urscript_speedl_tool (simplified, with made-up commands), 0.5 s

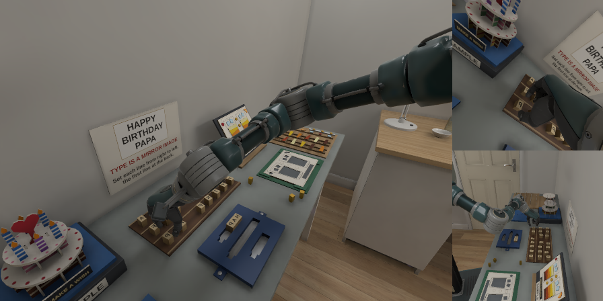R -139 427 370, -1 100 0, -88 -1 48, 21, tips 16 22 125, 15 72 125, 6 44 74, -10 40 66, -21 39 60. Base. Camera 1284, 0 49 87, 100 -1 0

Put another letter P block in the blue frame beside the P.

speedl(in_tool([0.003, 0.003, 0.019, 0.01, -0.01, 0.02]), a=5)
rq_move(215)
set_thumb([0.000, 0.008, 0.000])
set_index([0.000, -0.009, 0.000])
set_middle([0.000, 0.000, 0.000])
set_ring([0.000, 0.000, 0.000])
set_little([0.000, 0.000, 0.000])
set_base([0.000, 0.000, 0.000])
